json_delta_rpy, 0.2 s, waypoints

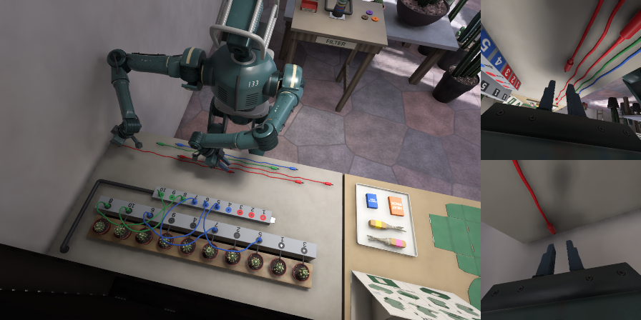R 325 -551 877, -3 -64 -77, 99 -10 4, 22. L 348 5 872, 4 64 -77, -100 1 -5, 22. Base. Camera 897 107 1919, -49 -4 -87, -18 98 6

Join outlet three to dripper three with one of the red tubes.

{"right": {"position": {"x": -19.7, "y": -18.5, "z": -14.3}, "rotation": {"roll": -4.6, "pitch": 3.0, "yaw": 2.4}, "grip": 0.21}, "left": {"position": {"x": -12.0, "y": 2.7, "z": -7.2}, "rotation": {"roll": 4.6, "pitch": 2.2, "yaw": -2.3}}, "base": {"forward": 0.2, "left": -0.1, "turn_left": 0.0}}
